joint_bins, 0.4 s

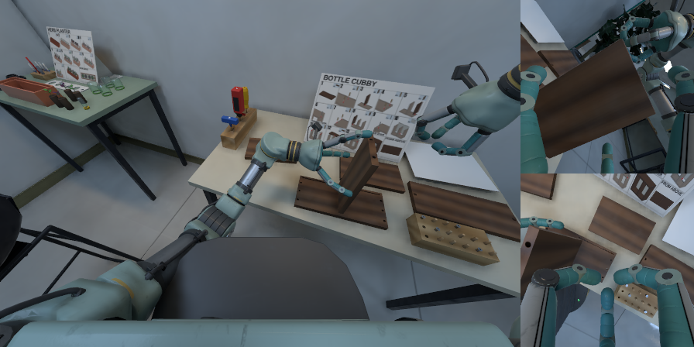R joints 90 73 -56 110 -136 134 -81, 442 -417 279, 30 6 -95, -33 -93 -16, 20, tips 0 -18 132, 16 9 133, -15 9 133. L joints 43 -12 -32 76 -108 83 -85, 444 -261 205, -29 -96 3, 1 3 100, 142, tips 0 90 142, 78 -45 142, -78 -45 142. Torso joints 254. Base. Head 0 49. Camera 103 -4 547, 66 0 -75, 0 -100 0

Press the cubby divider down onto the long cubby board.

128 128 128 128 128 128 128 36 128 128 128 128 128 128 128 128 128 149 133 141 146 125 138 161 255 128 128 128 128 128 128 128 128 128 128 128 128 128 128 128
